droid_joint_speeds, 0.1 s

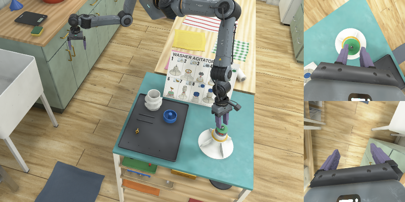R joints 15 -5 -1 88 18 -98 87, 528 -203 72, 8 13 -99, 97 -23 4, 94. L joints 52 127 -110 90 -30 1 -19, -29 826 192, -6 37 -93, 99 17 1, 37. Torso joints 569. Base. Camera 638 1391 1238, -28 -60 -75, -93 37 4

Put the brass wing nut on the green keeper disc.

[-0.01, 0.01, 0.00, 0.02, 0.00, -0.01, 0.00, 0.00, 0.08, -0.36, 0.50, 0.18, -0.97, -0.30, 1.51, 0.66, -0.001, 0.000, 0.000, 0.00]
